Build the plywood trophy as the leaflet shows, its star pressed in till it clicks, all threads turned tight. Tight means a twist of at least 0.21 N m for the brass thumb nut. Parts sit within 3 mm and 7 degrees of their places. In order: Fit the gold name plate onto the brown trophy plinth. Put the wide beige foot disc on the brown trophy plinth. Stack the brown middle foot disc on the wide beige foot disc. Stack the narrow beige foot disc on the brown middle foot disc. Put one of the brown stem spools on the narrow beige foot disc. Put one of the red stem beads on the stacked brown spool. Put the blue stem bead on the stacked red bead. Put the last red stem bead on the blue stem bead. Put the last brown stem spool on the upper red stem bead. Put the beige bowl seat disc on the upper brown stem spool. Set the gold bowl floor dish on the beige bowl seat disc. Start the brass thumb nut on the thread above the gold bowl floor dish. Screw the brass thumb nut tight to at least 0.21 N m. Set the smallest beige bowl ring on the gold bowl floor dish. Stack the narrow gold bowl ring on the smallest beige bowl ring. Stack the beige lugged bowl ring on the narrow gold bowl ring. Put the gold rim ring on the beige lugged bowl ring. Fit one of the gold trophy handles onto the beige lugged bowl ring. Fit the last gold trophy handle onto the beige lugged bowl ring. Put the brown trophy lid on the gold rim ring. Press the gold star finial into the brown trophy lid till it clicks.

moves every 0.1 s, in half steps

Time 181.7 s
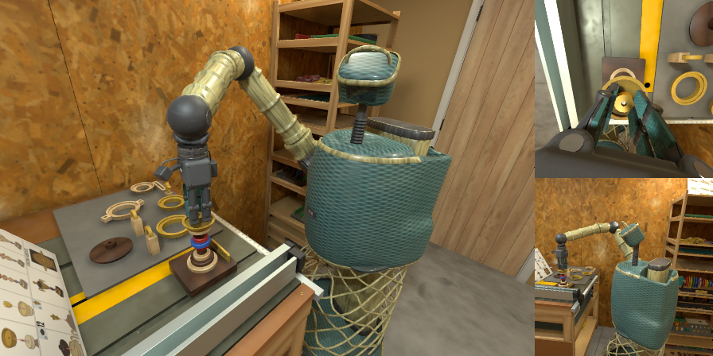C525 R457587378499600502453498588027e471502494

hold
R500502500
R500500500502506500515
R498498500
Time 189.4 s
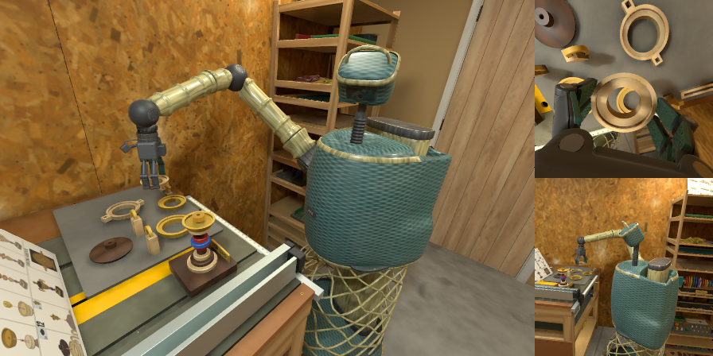C525 R401600447500600501482499598090e461516547

R565470420500472498500e503482458
R567472419500472500500e502482455
R567472419498472500500e502484455
R567472421498470500500e502484453
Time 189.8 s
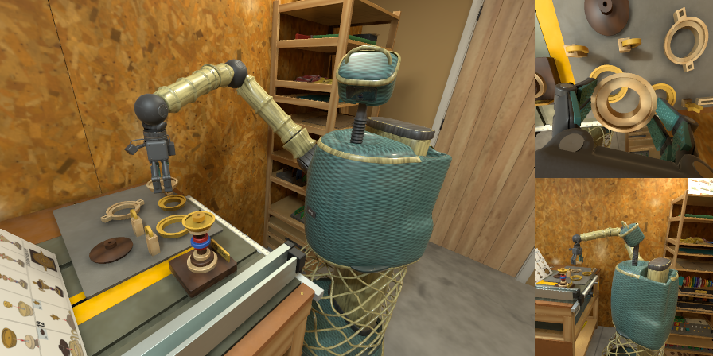C525 R417592427500600501459499591090e462512537

R567472421498470500500e503486449
R567472421500472498500e503486447
R567474421500472498500e502488443
R567474421498472500500e504488444
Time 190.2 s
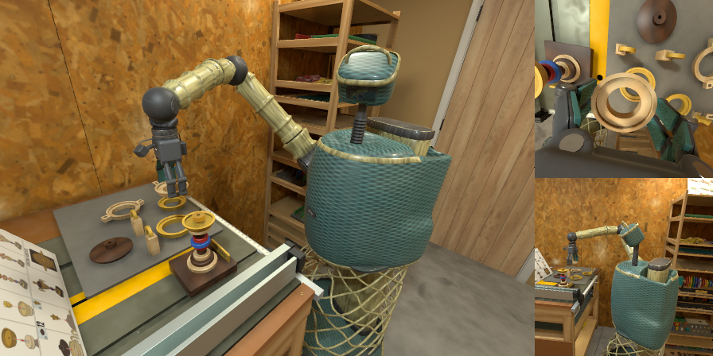C525 R431586409500600501440499580090e463508525

R567476421498472500500e505490442
R569476419498472500500e504490437
R570478417500472500500e506492434
R567480419500474500500e509494432
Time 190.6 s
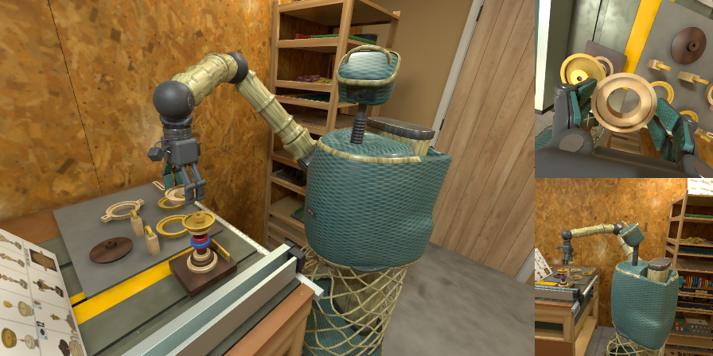C525 R446581392500600501424499565090e464506511

R563484426500480498500e510494435
R555488436498488498500e511494443
R539498453498494500500e509498461
R523506472
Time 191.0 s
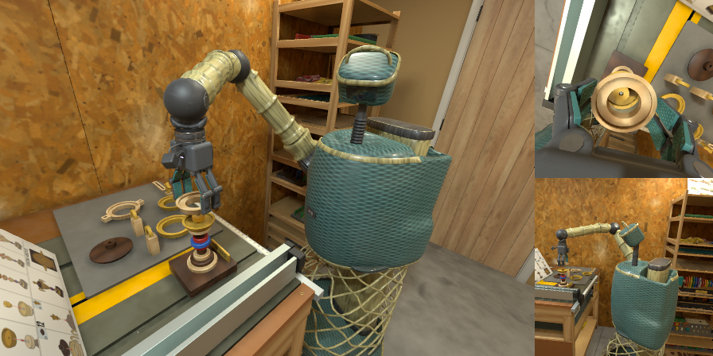C525 R457580379500600500419500559090e467505498

R508504490
hold
hold
R500500500
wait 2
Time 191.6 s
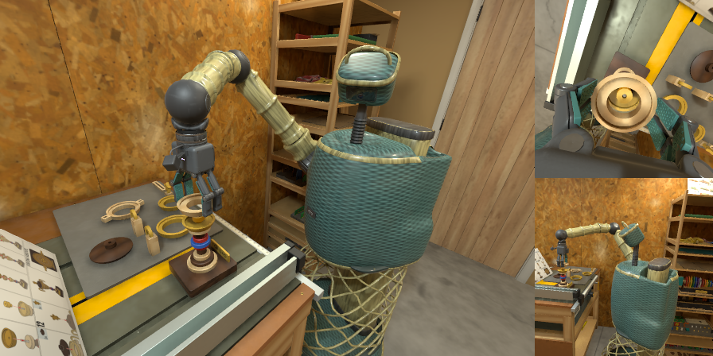C525 R457580378500600500419500559090e467505497

R500500500
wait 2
R500506500
R500514500
R498524500
R500530500
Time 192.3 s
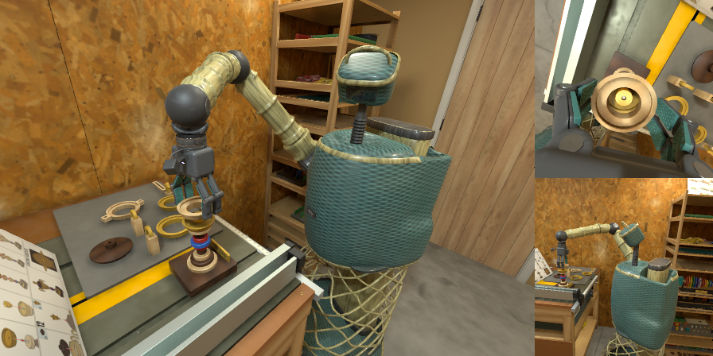C525 R457583379500600500419500559090e466505497

R500528500
R500520500
R500512500
R502510500
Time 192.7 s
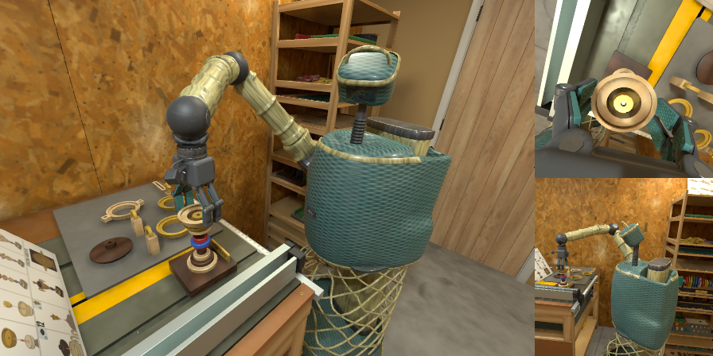C525 R457588379500600500419500559090e466506496

Re494506501
R500504500500498500516
hold
hold
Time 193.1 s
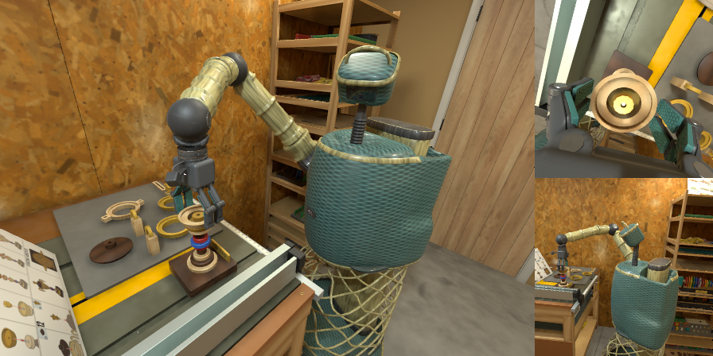C525 R457589379500600500419500558105e465507496

hold
hold
hold
R500488500
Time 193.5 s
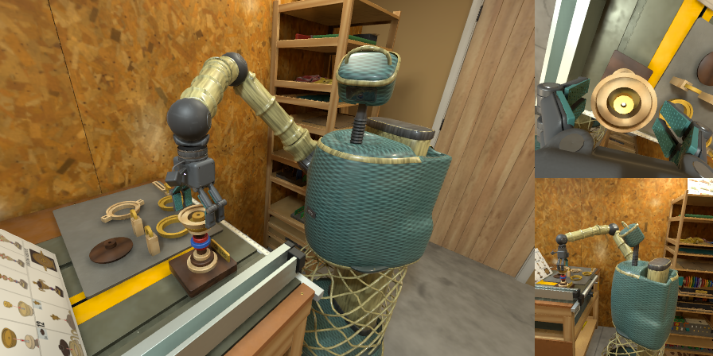C525 R457589379500600500419500558106e465507497

R500476502500502500500
R490462516500504500500
R478458536500508500500e504490538
R462472561500518500500e499492559
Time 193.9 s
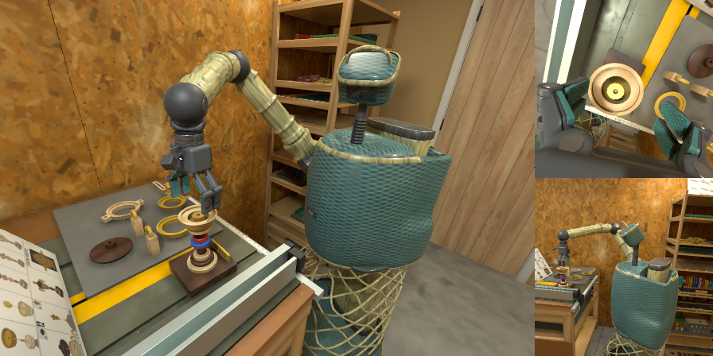C525 R454581384500600500422500562106e466505501

R452492579500526500506e501494572
R448506585500532500500e502496574
R448516587502534500500e502500572
R446522584502534500500e503502568
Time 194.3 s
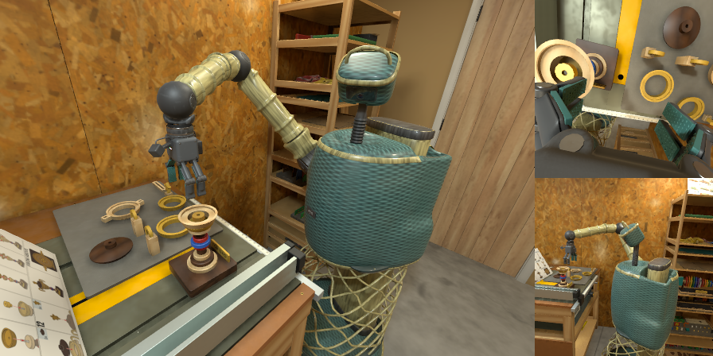C525 R442583403500600500439500579112e466504517

R446524584500534500500e504504566
R449526583500534500500e502504564
R451528583502534500500e503506562
R451530583502534500500e504508558
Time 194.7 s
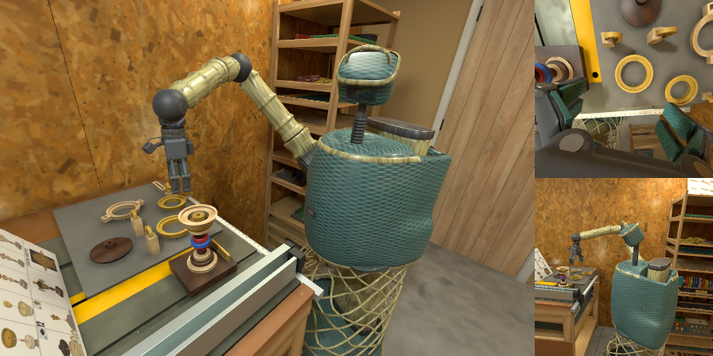C525 R431589421500600500462500592112e467506532

R449532581502534500500e506510557
R449534581502534500500e505512552
R450538579502534500500e503512550
R452540577500534500500e504512548
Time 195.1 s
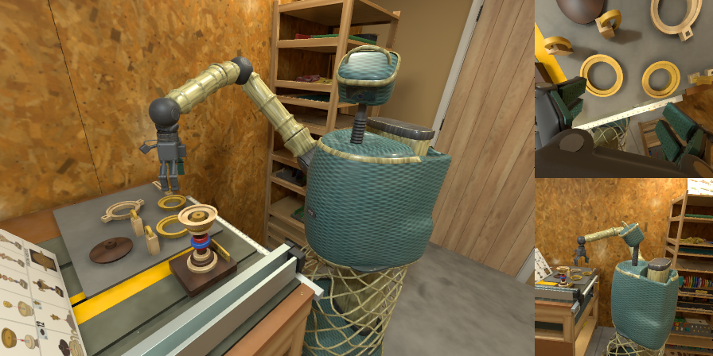C525 R420597439500600500487500599112e467508544

R455546576500534500500e502514546
R455552574502534502500e500518539
R459558567502532502500e497518532
R468564552502526500500e491518523
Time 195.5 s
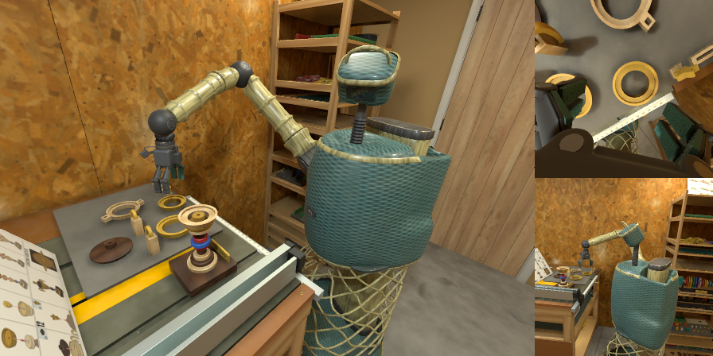C525 R410610455500600500512500599112e467512553

R477564540502518500500
R487550522500510500500
R496530507
R500512500
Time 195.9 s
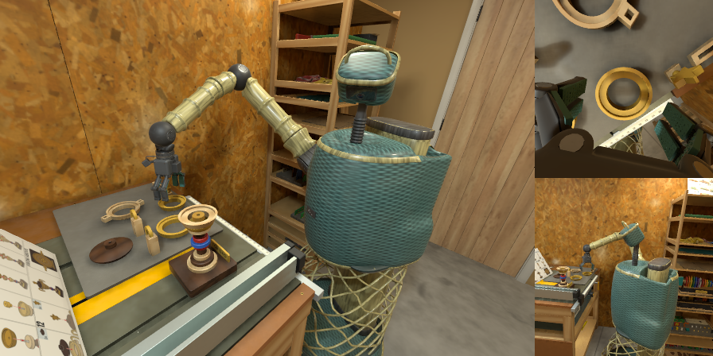C525 R408619459501600500518500598112e465515555

R500504498
hold
hold
R502510498
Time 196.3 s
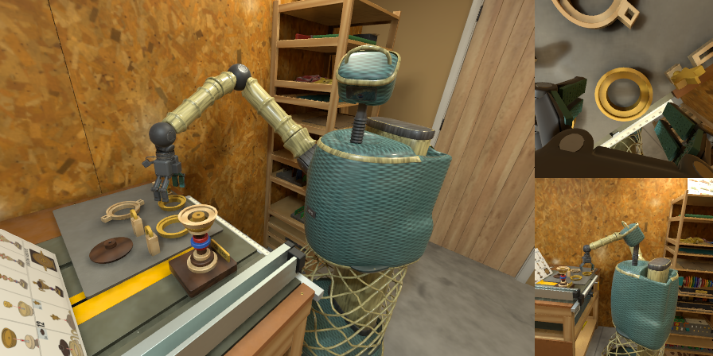C525 R408620459500600500518500598112e465515555

R502524498
R502536500e486514497
R500542500500498500500e484518497
R500534500e489512495
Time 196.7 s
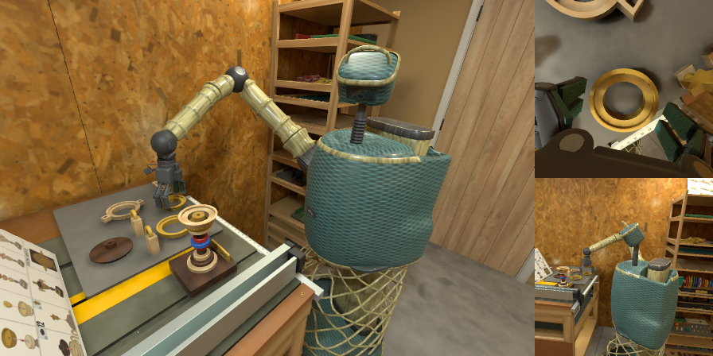C525 R408628459500600500517500599112e462518554

R500518498e495506497
R502506498e496502499
hold
hold
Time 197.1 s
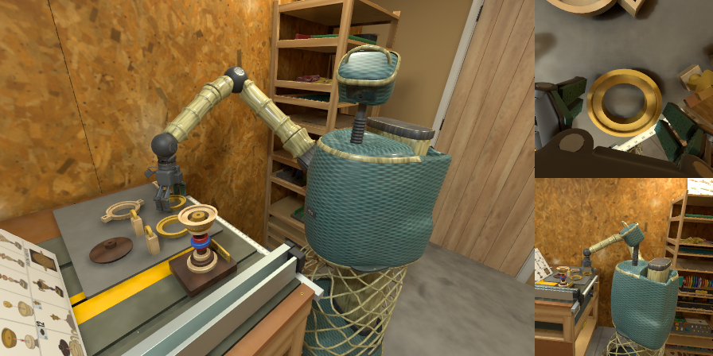C525 R408629459500600500517500599112e461519553

R500500500500500500460
R500500500500500500460
R500500500500500500460
R500500500500500500460
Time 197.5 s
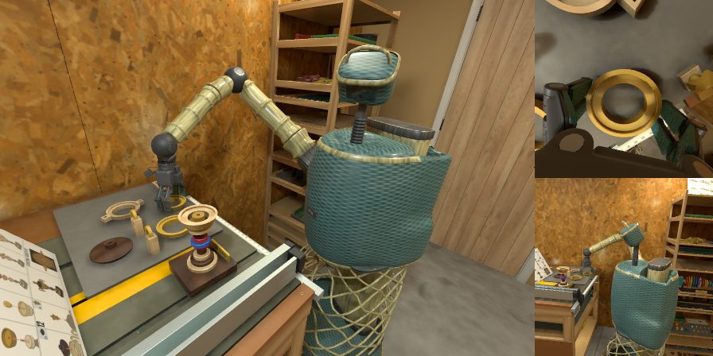C525 R408629459500600500517500599101e461519553

R500500500500500500490
R500500500500500500490
R502500498500500500490
hold
hold
R500500500
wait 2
R500488500
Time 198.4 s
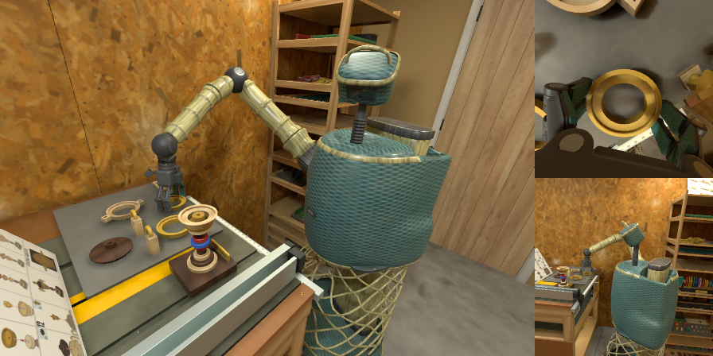C525 R408629459500600500517500599101e461519553

R500472498
R503444495500498500500e517484506
R509422488502494500500e523480507
R516408475500490500500e525474499
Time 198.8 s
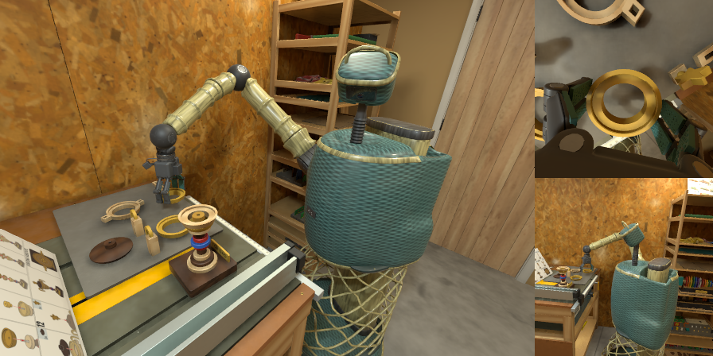C525 R409618458500600501515500599101e465515555

R523406462500486500500e523472489
R530412449500482500500e517470477
R538424439500482500500e514472466
R543434428500482500500e510472455
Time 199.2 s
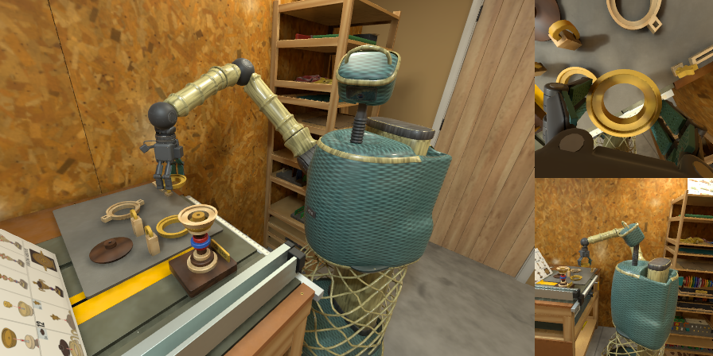C525 R415599448500600500503500600101e469509550

R548446423500484500500e507476450
R551454417500484500500e504478444
R552462415500482498500e503480441
R554468412500482498500e502482437
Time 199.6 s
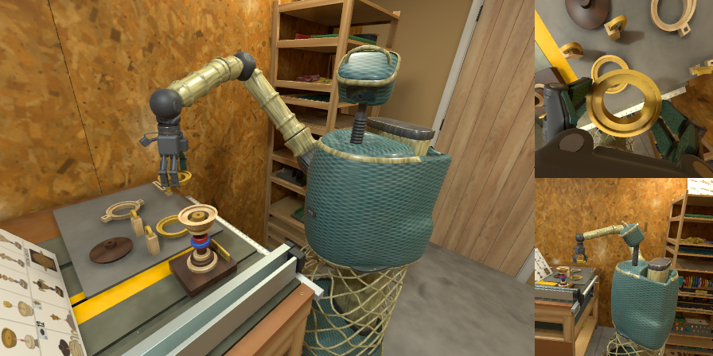C525 R426589430500600501490499599101e471503538

R554474412500482500500e502484435
R555476410498482500500e503486433
R555478410498482500500e503488433
R554482412498484500500e503490431
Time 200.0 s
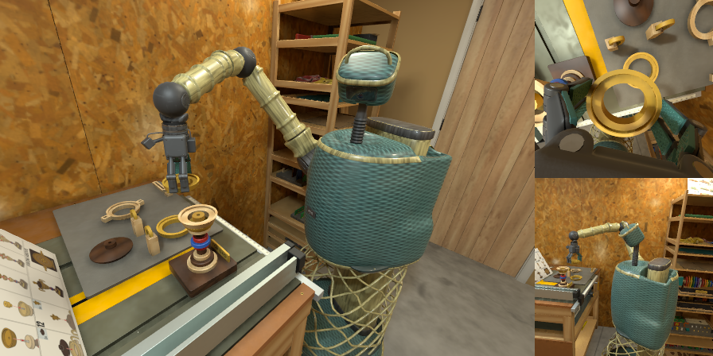C525 R436584413500600501478499598101e472500523

R555484410500484500500e504492427
R557484410500482500500e506494426
R557486410498482500500e508496426
R551492417498486500500e507498430
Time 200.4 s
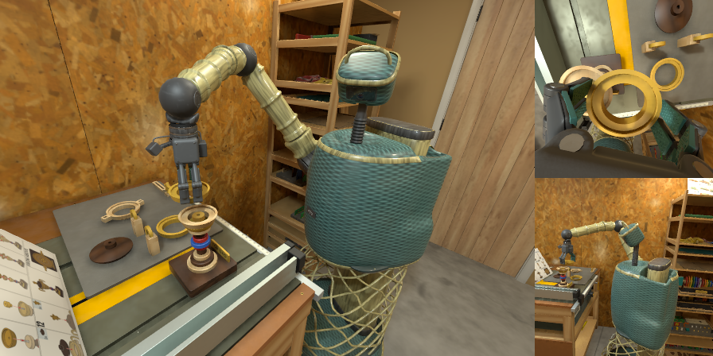C525 R450580391500600501464499593101e473498506

R545498428498492500500e508500436
R532504450498496500500e506502454
R519510471e502504474
R506506489
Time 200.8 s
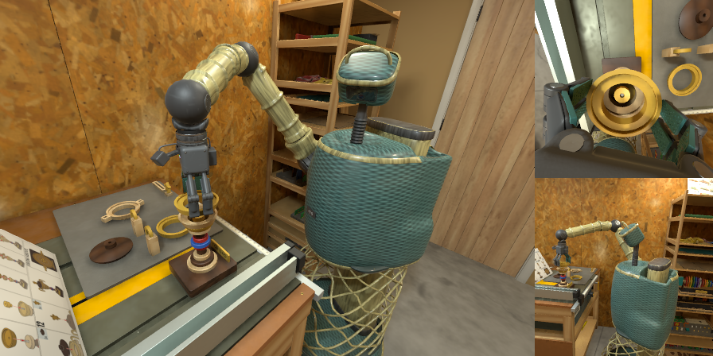C525 R457581379500600501460499592101e474499495

R500502498500500500500
hold
hold
R500506500
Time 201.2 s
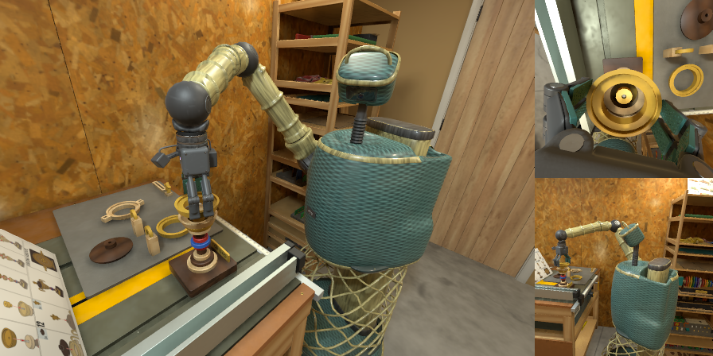C525 R457581379500600501460499592101e474499495

R500514500500498498500
R500518500
R500516500
R500514500
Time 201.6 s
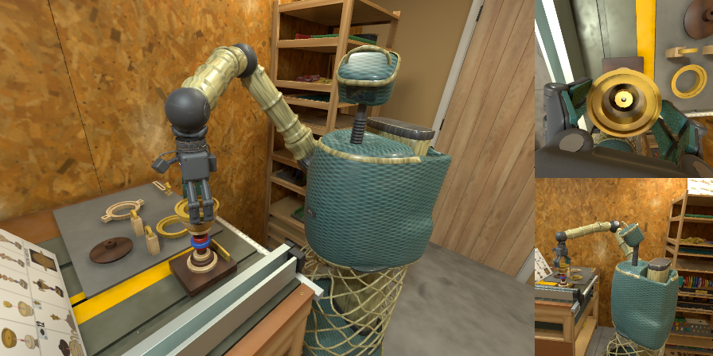C525 R457584379501600501459499591101e473500494

R502512500
R500508500
R500502500500500500511
hold
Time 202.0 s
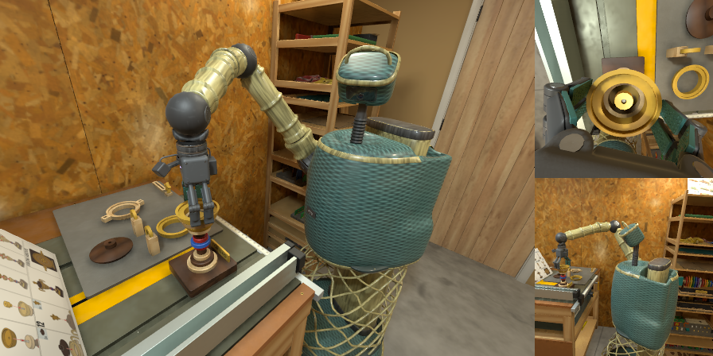C525 R457586379500600501459499591101e473500494

hold
hold
hold
hold
R500488500
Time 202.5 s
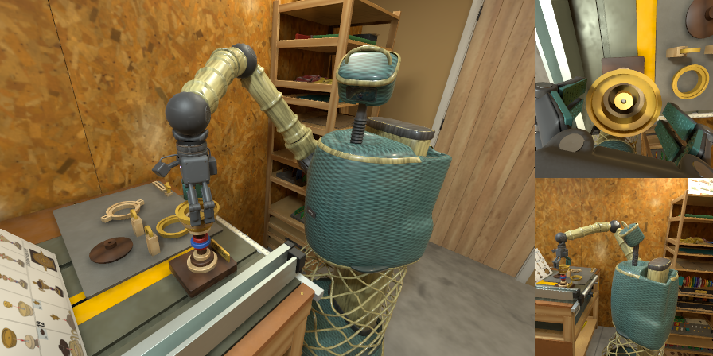C525 R457586379500600501459499591112e473500494

R498472502
R488452510498498500500e500496518
R472442523500494500460e495498532
R446460541500490500460e482508543
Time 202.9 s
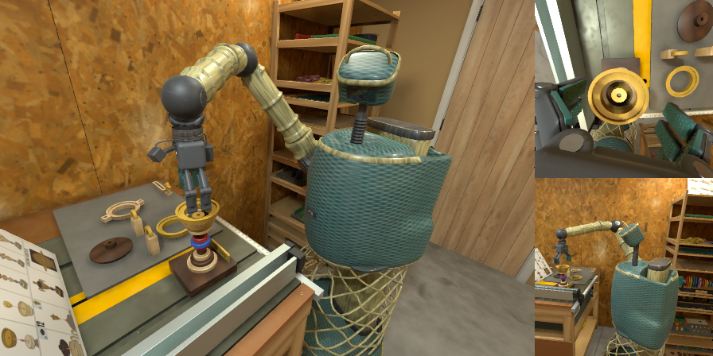C525 R454577381501600500457500590110e473499498

R424490555500486500460e468520552
R414514563500482500460e461530555
R414526565500480500460e461534555
R419528562500480500470e462536551
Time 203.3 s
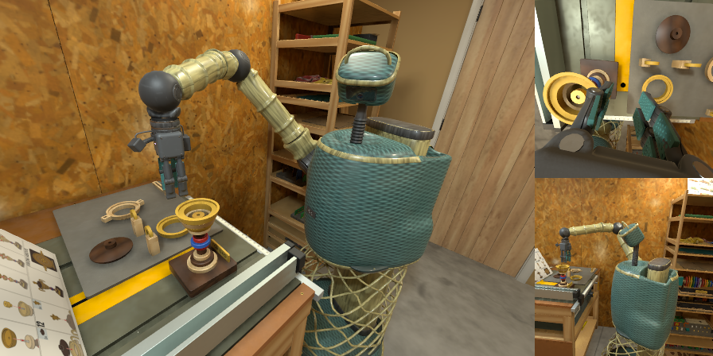C525 R437578394501600500446500584032e466505510

R419530562500482502500e463536549
R417530561502482502500e465536548
R417530561502480500500e468538544
R417530561500480500500e470538544
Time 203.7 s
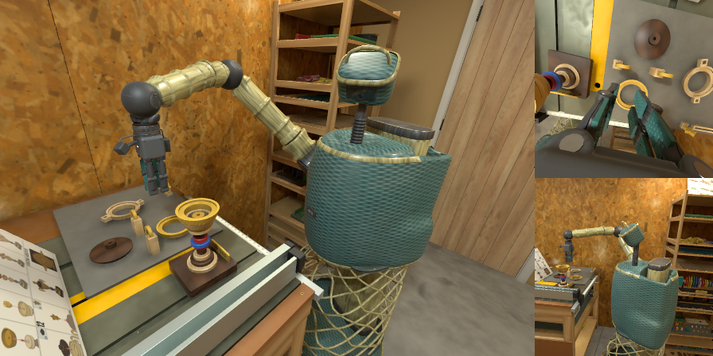C525 R418585408501600500434500575027e458513520

R419530562500480502500e472538543
R416530563500482502500e474538541
R417530561500482500500e475540538
R419532560502480500500e476540534
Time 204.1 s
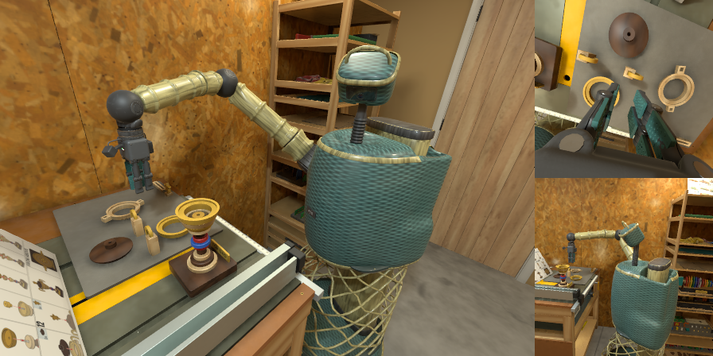C525 R400591422501600500424501565027e452522530

R419536560502480502500e477540532
R424546557500482502500e477542530
R433560551500482502500e476544525
R451572536500486502500e478542518
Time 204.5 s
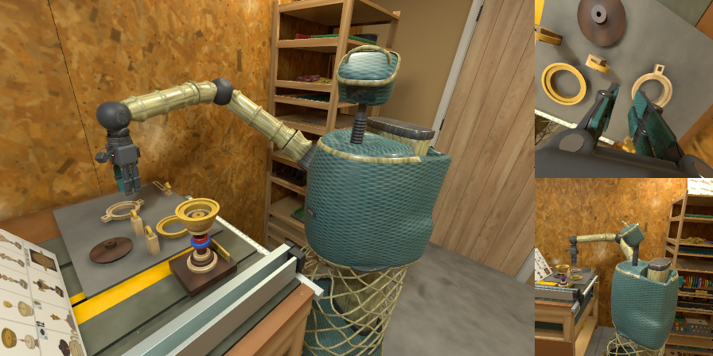C525 R385600433501600500416501555027e446532536

R471574522500490500500e481536510
R487558512502494500500e487526505
R497536503
R500518498500500502500
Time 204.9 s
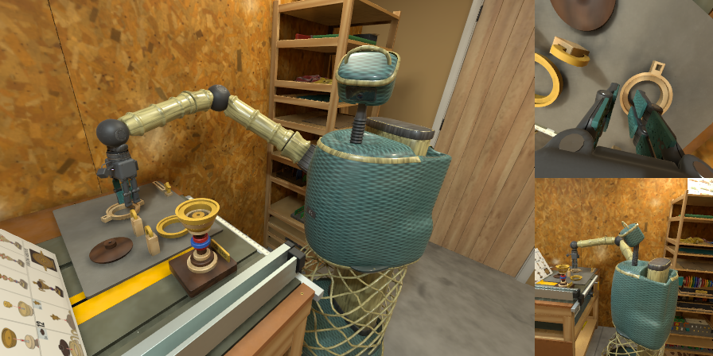C525 R379615438501600500413500549027e443538538

R500504498
hold
hold
hold
hold
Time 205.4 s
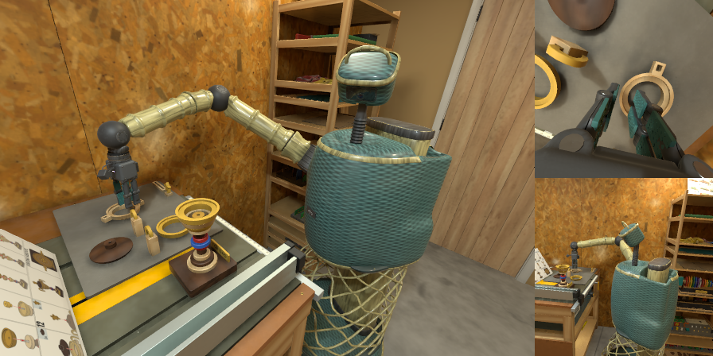C525 R379615437500600500413500549027e443538538

R502512500
R502526500502498500500
R502538498
R502540498
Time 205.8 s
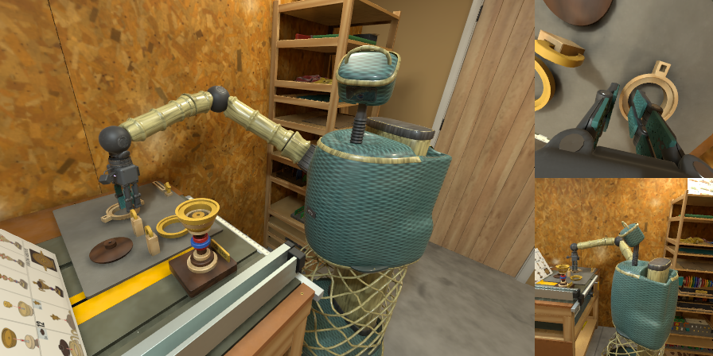C525 R379620438500600501412500548027e442539537

R502530498
R500518500e493512503
R500508500
R500504500
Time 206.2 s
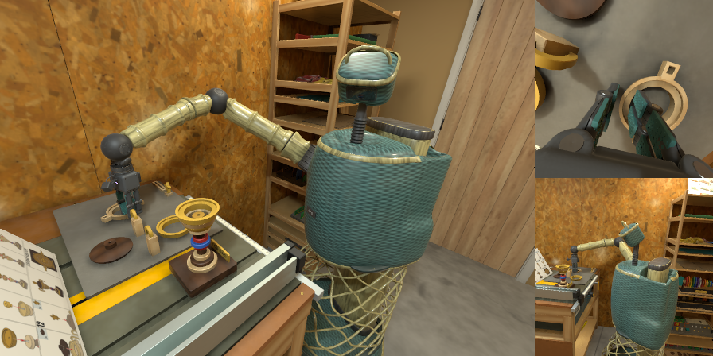C525 R380625438500600501412500548027e441541537

hold
R500498498500500500473
hold
hold
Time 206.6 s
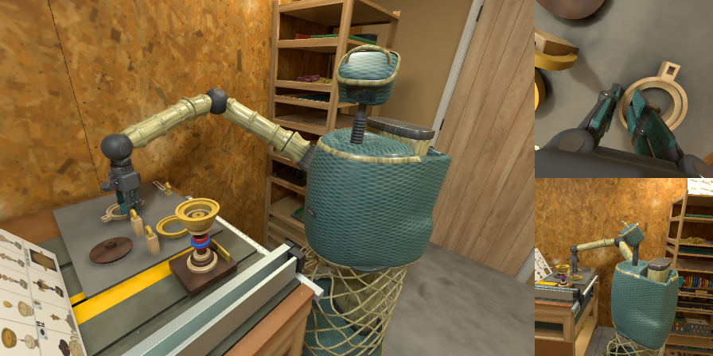C525 R380625437500600501412500548013e441541537

hold
hold
hold
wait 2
R502486500
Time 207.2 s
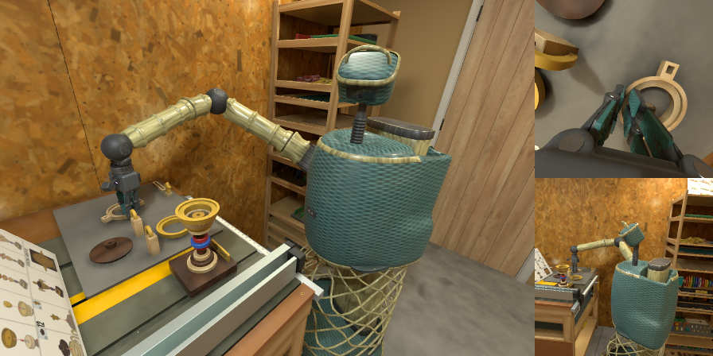C525 R380625438500600501412500548011e441541537

R502468498
R510440494500494500500
R521420486500488500500e516472500
R540410478502478502500e518468500
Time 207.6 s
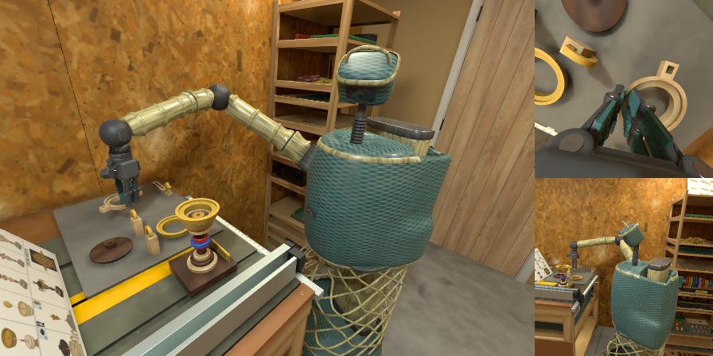C525 R383611436500600500410500543011e444537537

R554412469502468502500e519466496
R566418461502464500500e521464490
R573430457502462500500e519468488
R580438454500462502500e517470487
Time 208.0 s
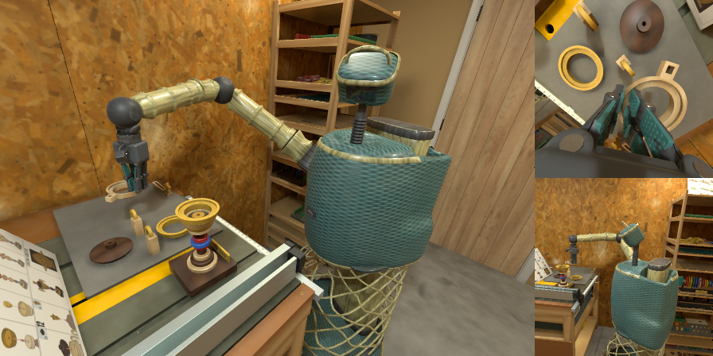C525 R397594427498600501401497516011e448529536

R585444451500464502500e516472485
R587448450500464500500e515472481
R587454448500462500500e513474476
R587458448500462502500e514476474
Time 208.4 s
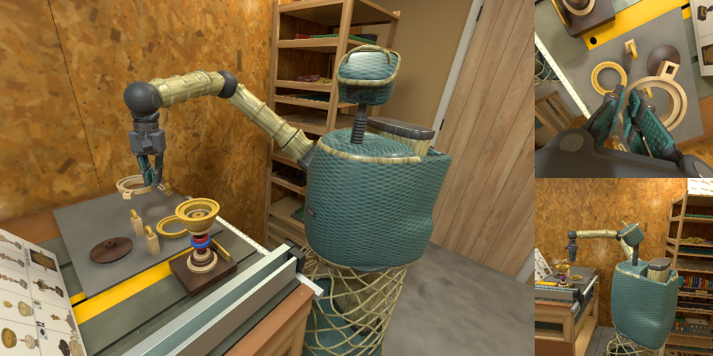C525 R416583416496600500401496488011e452523532

R592460447500464502500e512478472
R592462447500464500500e511480470
R592466447500464500500e510480465
R592468447500464500500e510482463
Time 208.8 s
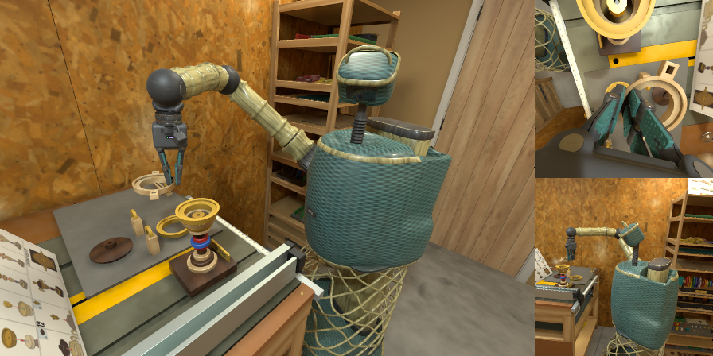C525 R436575404495600499408495461011e454518525

R594468445498462502500e511482461
R592472445498462502500e511484459
R592478447498466500500e512484456
R587490448498472500500e510486455
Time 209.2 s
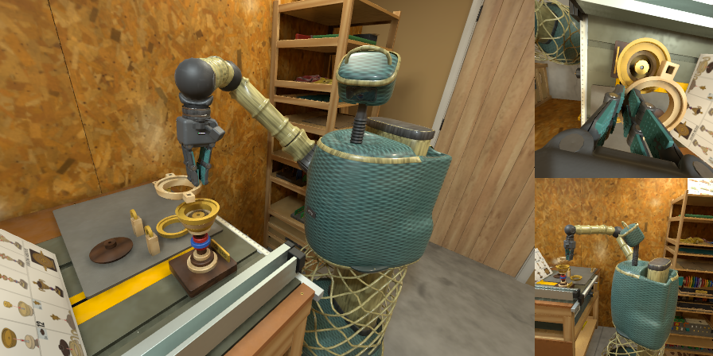C525 R456570392495600497422494438011e457514516

R578500454498480500500e508490457
R552512470500488500500e503498470
R526520485
R507516495
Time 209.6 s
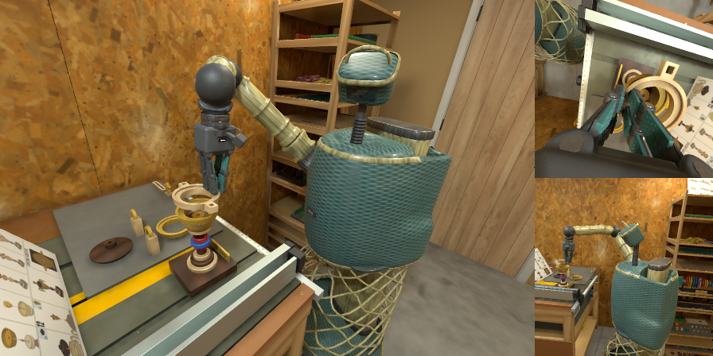C525 R466573387495600496427493432011e458512509

hold
hold
hold
R498502500500500498500
R498506500503502495500
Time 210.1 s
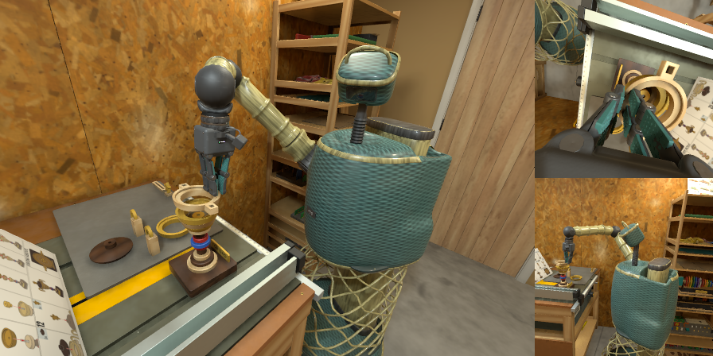C525 R466573387495600496427494432011e458513509

R498510498505502495500
R498512498505500495500
R500512498503500497500
R500512500
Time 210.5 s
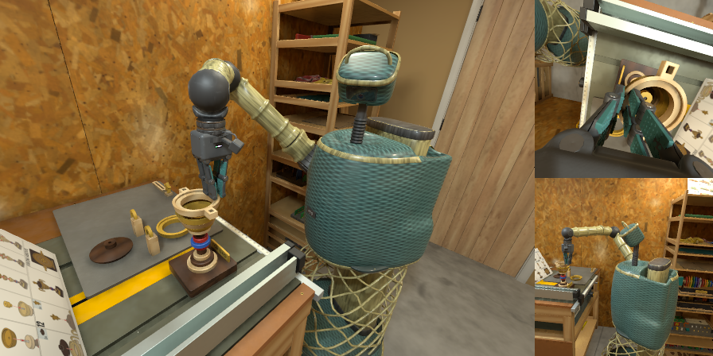C525 R466576386499600499426499433011e457514507

R500512500
R500510500
hold
R500502500500500500515
